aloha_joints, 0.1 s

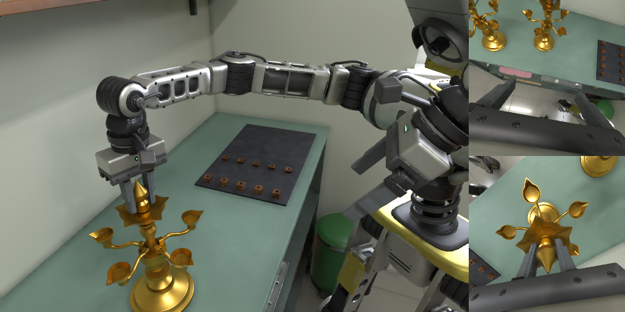R joints 100 26 -93 55 -84 94 -81, 590 -213 279, 5 1 -100, 94 34 5, 31. L joints 115 46 -76 137 -81 74 -132, 312 47 379, 38 -44 -82, -76 -65 -1, 110. Torso joints 469. Base. Camera 636 305 665, -37 -77 -52, -89 45 -3
[1.999, 0.796, -1.323, 2.395, -1.408, 1.288, -2.296, 1.00, 1.752, 0.459, -1.625, 0.960, -1.464, 1.641, -1.414, 0.28, 0.469, 0.000, 0.000, 0.000]

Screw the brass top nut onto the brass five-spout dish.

[1.998, 0.798, -1.323, 2.393, -1.408, 1.287, -2.299, 1.00, 1.756, 0.443, -1.640, 0.951, -1.472, 1.642, -0.932, 0.00, 0.469, 0.000, 0.000, 0.000]
